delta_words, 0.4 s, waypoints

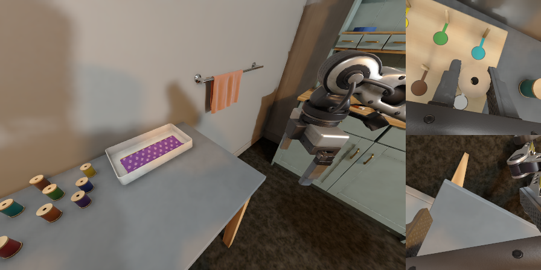R 233 259 238, 0 100 0, -9 0 -100, 108. L -607 343 91, -49 80 35, 57 -1 82, 31. Base. Camera 422, 0 60 80, 100 0 0

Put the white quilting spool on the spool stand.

R left 1 tipaway 0 L down 10 close 4 B500500500
